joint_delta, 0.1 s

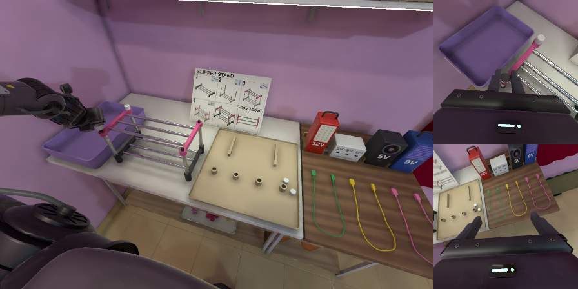R joints 68 116 -47 142 -57 6 -47, 411 -345 344, 67 11 -73, 0 -99 -15, 110. L joints 21 122 -53 103 -26 -10 -40, 401 697 236, 48 49 -73, 72 -69 1, 22. Torso joints 731. Base. Head 26 45. Camera 125 37 664, 63 31 -71, 44 -90 0

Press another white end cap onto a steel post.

L498494497498505496498478 B500500500
